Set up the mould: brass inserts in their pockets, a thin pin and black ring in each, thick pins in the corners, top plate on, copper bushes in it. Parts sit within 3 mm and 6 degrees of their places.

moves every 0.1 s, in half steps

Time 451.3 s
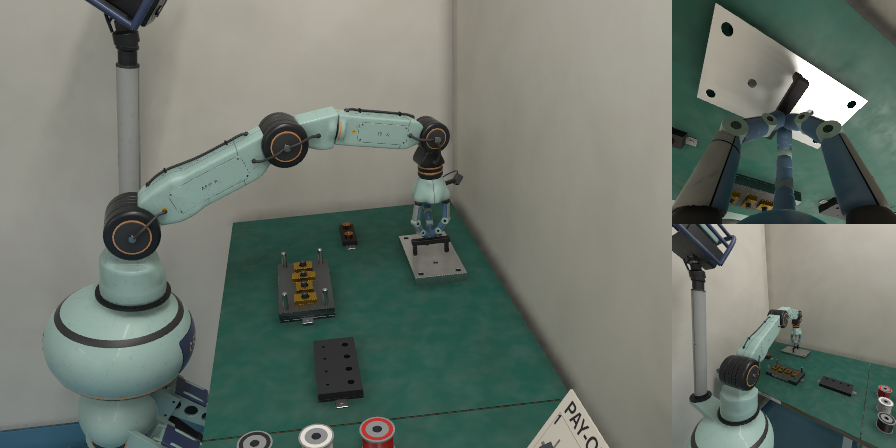C525 R541679626500600500507500400000t500495644i501505644m490506642e457608604

R499476502t500524483i473480472m527484479
R500488500i474480473m523488482
Rt500498503i503496503m496505506
hold
Rt500500502m498505505
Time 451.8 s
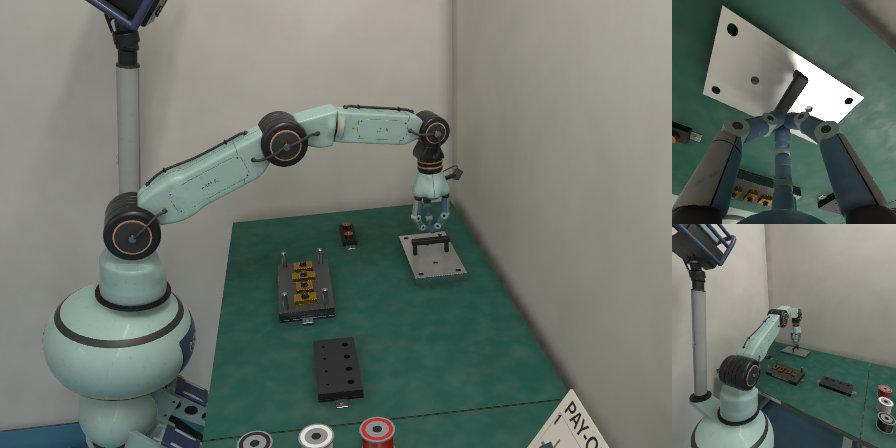C525 R541677626500600500507500400002t500492647i503505647m488506646e457607604

R500498500t500493501i511502500m498504502
R500490500t500485499i521509499m488508500
R501482498t500479499i525512499m482510500
R501478498t500479500i519510500
R500480500502500501500
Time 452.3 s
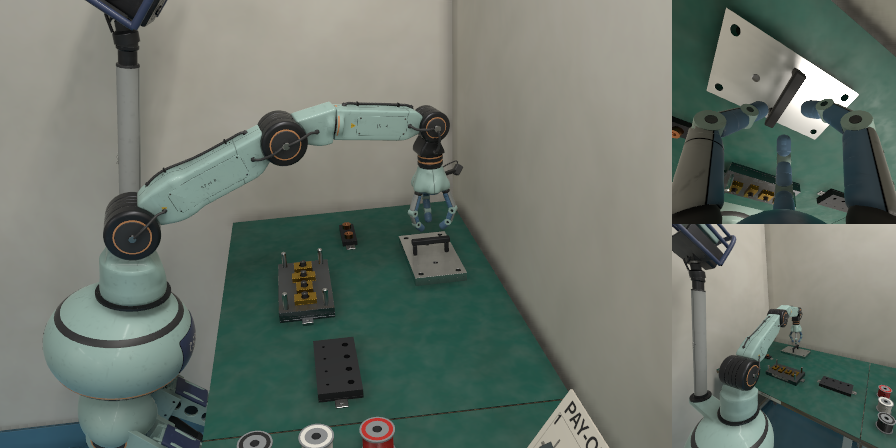C525 R541673626500600500507500400047t500469647i527516646m472516646e457607604

R500488500
Rm499501500
hold
hold
R500514500
R500528500
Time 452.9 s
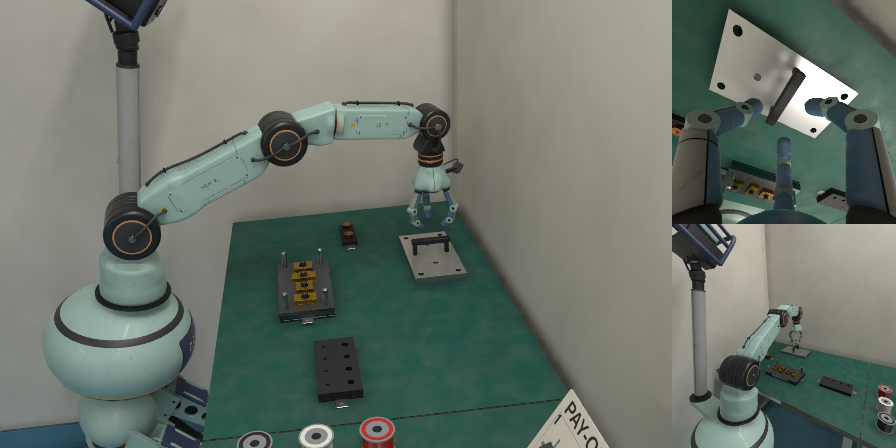C525 R541674626500600501507501400053t500465647i530517646m470517646e457607604

R500540500
R500548500
R500552500
R500550500
R500540500
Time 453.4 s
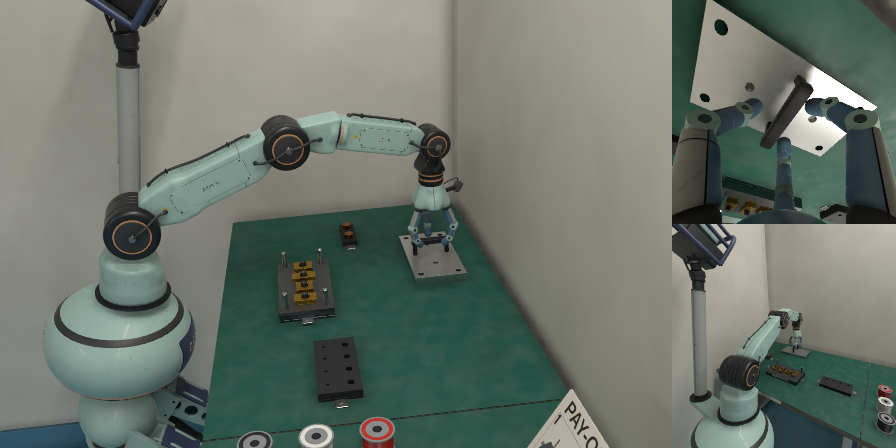C525 R541686626500600501507501400053t500465647i530517646m470517646e458610604

R500528500
R500516500
hold
hold
hold
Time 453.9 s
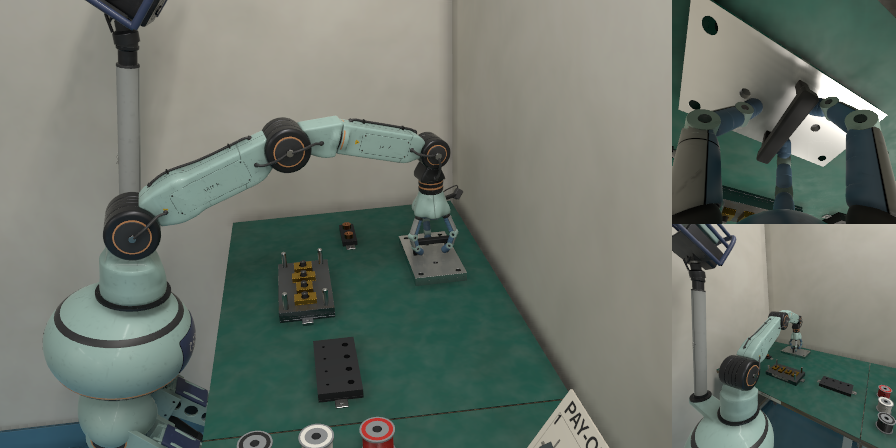C525 R541690626500600501507501400053t500465647i530517646m470517646e458611604

R499500502498498499500t500506500i496498500m504498500
hold
Rt500506500i496498500m504498500
Rt500506500i496498500m504498500
Rt500506500i496498500m504498500
